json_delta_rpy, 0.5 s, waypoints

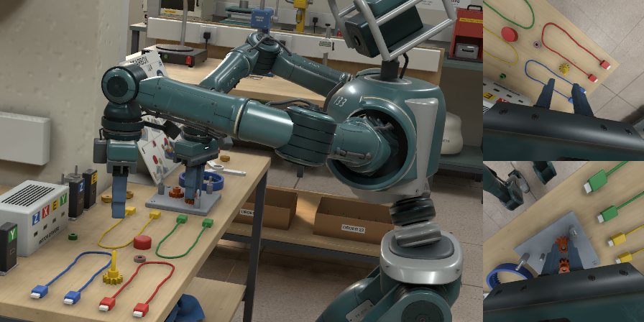R 417 85 36, 0 1 -100, 34 94 1, 16. L 443 522 133, 0 1 -100, -36 93 1, 34. Base. Camera 38 1747 574, 16 -95 -26, -98 -19 9

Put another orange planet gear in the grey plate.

{"right": {"grip": 0.29}, "left": {"position": {"x": 0.3, "y": 0.1, "z": -0.4}}, "base": {"forward": -0.2, "left": -0.1, "turn_left": 0.0}}
